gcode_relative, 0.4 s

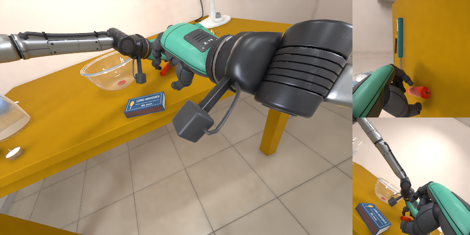R 546 210 865, 37 68 -64, 30 56 77, 29, tips 15 16 125, 16 77 125, 6 43 74, -10 41 66, -21 39 60. L 777 365 768, 57 43 -70, -59 80 1, 26, tips 15 -18 124, 16 -75 125, 6 -44 74, -10 -41 66, -21 -39 60. Camera 308 44 992, 60 46 -66, 41 -88 -24

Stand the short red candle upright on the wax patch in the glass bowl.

T2 G91 G1 X5.5 Y-7.2 Z-0.2 A0.0 B0.0 C0.0 S26.5
